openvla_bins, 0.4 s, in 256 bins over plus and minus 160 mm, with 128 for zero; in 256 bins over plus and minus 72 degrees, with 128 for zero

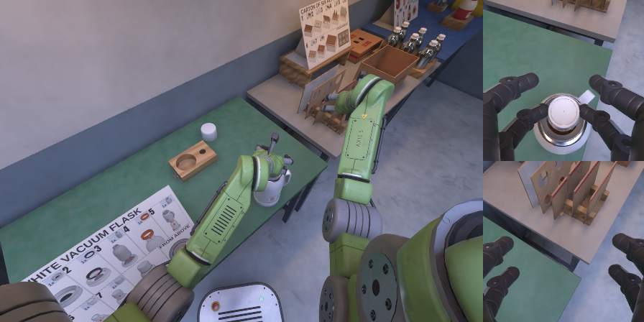R 356 -187 760, 19 -12 97, 96 22 -16, 100, tips 19 -58 146, 18 58 147, -18 58 146, -18 -58 146. L 111 -9 719, 35 -15 92, 88 39 -27, 50, tips 18 33 147, 18 -33 147, -18 -23 147, -18 24 148. Base. Camera 846, 0 -57 -82

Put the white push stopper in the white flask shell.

128 128 128 128 128 128 201 128 128 128 128 128 128 128 128 128 128 128 128 129 141 147 128 128 128 101 128 128 128 128 128 128 128 128 128 128 128 128 128 128 128
